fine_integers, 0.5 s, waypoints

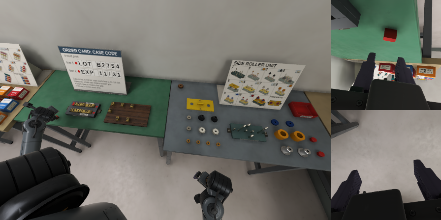R 349 -100 862, 0 0 -100, 0 -100 0, 94. L 9 851 927, -8 73 -68, -99 -11 0, 37. Base. Head 42 59. Camera 211 46 1606, 39 35 -85, 67 -74 0
34950,-10020,86175,31416,-2,3,9400,914,85114,92686,-18427,16535,8034,3671,0,0,0,7336,10213

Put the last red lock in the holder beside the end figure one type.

35021,-10025,86170,31426,-1,-9,9400,676,85964,90968,-22429,20126,2044,3671,-6,-17,2,7307,10215
